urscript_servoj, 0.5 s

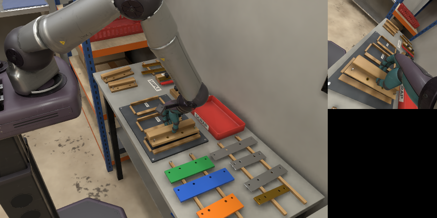R joints 46 62 24 98 15 43 -134, 436 -87 906, 0 1 -100, 0 100 1, 28, tips 15 24 124, 24 67 125, 6 66 126, -10 43 56, -22 42 51. Torso joints 839. Base. Camera 76 -731 1552, 36 71 -61, 89 -46 0
servoj([0.8040, 1.0887, 0.4185, 1.7079, 0.2672, 0.7553, -2.3342])
rq_move(182)
set_thumb([0.015, 0.024, 0.124])
set_index([0.024, 0.067, 0.125])
set_middle([0.006, 0.066, 0.126])
set_ring([-0.010, 0.043, 0.056])
set_little([-0.022, 0.042, 0.051])
set_torso([0.839])
set_base([0.000, 0.000, 0.0000])

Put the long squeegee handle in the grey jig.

servoj([0.8249, 1.0956, 0.4336, 1.7268, 0.2685, 0.7182, -2.3654])
rq_move(220)
set_thumb([0.017, 0.046, 0.119])
set_index([0.022, 0.056, 0.122])
set_middle([0.006, 0.056, 0.122])
set_ring([-0.011, 0.042, 0.057])
